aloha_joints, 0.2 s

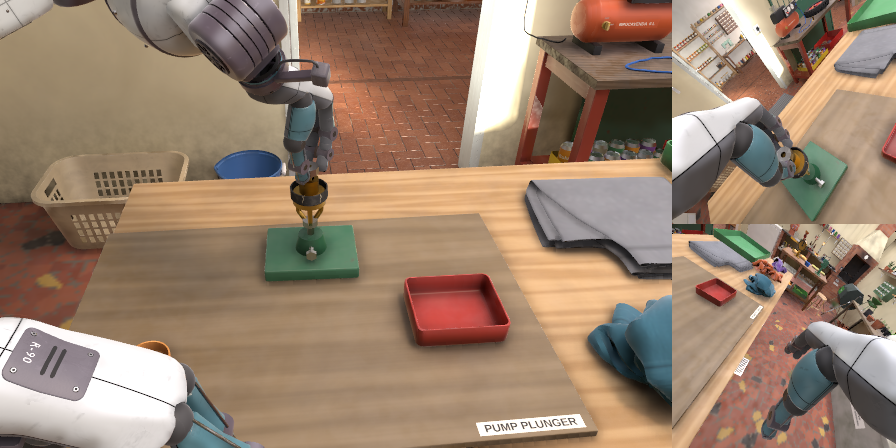R joints 114 55 -55 125 -116 98 -121, 684 -202 216, 0 0 -100, 100 0 0, 119, tips 21 -14 152, 30 130 154, 6 130 155. L joints 152 46 -110 101 74 -102 115, 794 297 190, 1 -1 -100, -41 -91 1, 22, tips 23 -35 153, 35 -77 155, 9 -78 154. Torso joints 285. Camera 812 -402 581, 3 81 -58, 100 -3 0
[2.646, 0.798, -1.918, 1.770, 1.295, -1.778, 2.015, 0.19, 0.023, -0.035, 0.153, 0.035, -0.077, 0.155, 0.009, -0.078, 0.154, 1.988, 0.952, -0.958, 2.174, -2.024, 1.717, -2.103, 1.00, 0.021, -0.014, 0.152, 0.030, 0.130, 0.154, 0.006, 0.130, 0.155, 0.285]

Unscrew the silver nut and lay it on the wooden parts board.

[2.639, 0.671, -1.965, 1.590, 1.499, -1.977, 2.416, 0.06, 0.024, -0.051, 0.149, 0.033, -0.070, 0.152, 0.008, -0.072, 0.151, 1.989, 0.951, -0.957, 2.175, -2.023, 1.717, -2.102, 1.00, 0.021, -0.014, 0.152, 0.030, 0.130, 0.154, 0.006, 0.130, 0.155, 0.284]
